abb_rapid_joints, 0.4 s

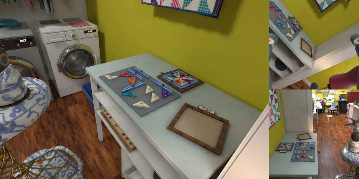R joints 145 28 -1 113 58 109 -83, -52 -320 296, 94 -33 -7, -27 -87 42, 142, tips 0 -82 147, 71 41 147, -71 41 147. Torso joints 505. Base. Camera -93 -716 520, 69 44 -57, 56 -83 4
MoveAbsJ [145.1,28.3,-0.8,113.2,57.8,108.6,-83.3], vmax, fine, tool0;
g_MoveTo 142.1;
Set_thumb [0.0,-81.8,146.7];
Set_index [70.7,40.8,146.8];
Set_middle [-70.7,40.8,146.8];
Set_torso [504.5];
Set_base [0.0,0.0,0.0];

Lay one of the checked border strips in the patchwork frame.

MoveAbsJ [144.9,28.1,-0.7,113.6,57.9,108.4,-83.4], vmax, fine, tool0;
g_MoveTo 123.9;
Set_thumb [0.0,-69.5,146.8];
Set_index [60.0,34.4,146.9];
Set_middle [-60.0,34.4,146.9];
